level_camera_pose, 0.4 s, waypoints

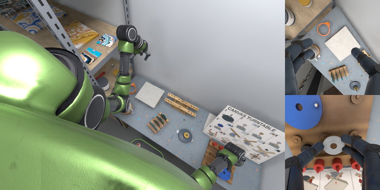R 554 922 -21, 0 100 1, -85 -1 53, 32, tips 0 -25 145, 12 24 147, -12 25 147. L -24 568 556, -9 98 19, 97 5 22, 74, tips 0 46 145, 12 -45 147, -12 -45 147. Base. Camera 979, 0 89 46, 100 0 0
R639730245500600501415499553032t500500500i500500500m500500500 L494642389491598519597505522074t500500500i500500500m500500500 B500500500

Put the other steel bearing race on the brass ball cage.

R606716268500600500416500554018t500511497i500491497m500490497
